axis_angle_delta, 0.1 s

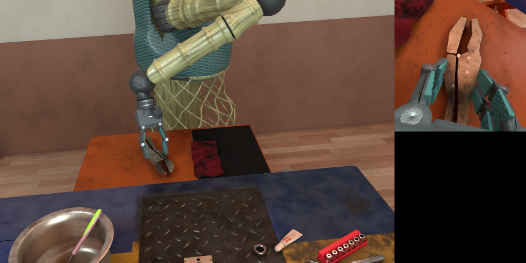R 390 -666 876, 34 -20 -92, -52 -86 0, 54. Camera 1166 -1323 1521, -58 65 -50, 77 64 -5

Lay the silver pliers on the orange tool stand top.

position: -0.1 0.0 -0.4; gripper: 4.4
